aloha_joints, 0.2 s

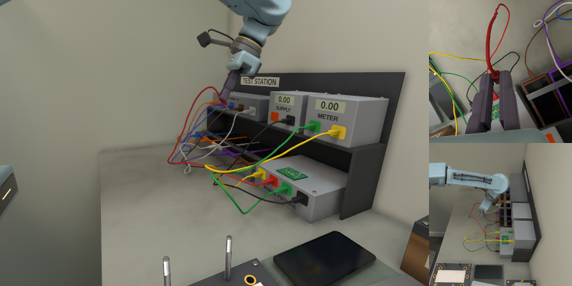R joints 13 52 28 60 -50 118 -10, 633 17 238, -41 14 -90, 32 95 0, 9. Torso joints 574. Base. Camera 380 -433 275, 44 85 -28, 89 -45 2
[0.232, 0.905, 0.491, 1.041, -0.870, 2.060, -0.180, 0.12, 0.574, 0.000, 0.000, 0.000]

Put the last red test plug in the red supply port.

[0.233, 0.867, 0.507, 1.115, -0.831, 1.821, -0.078, 0.00, 0.574, 0.000, 0.000, 0.000]
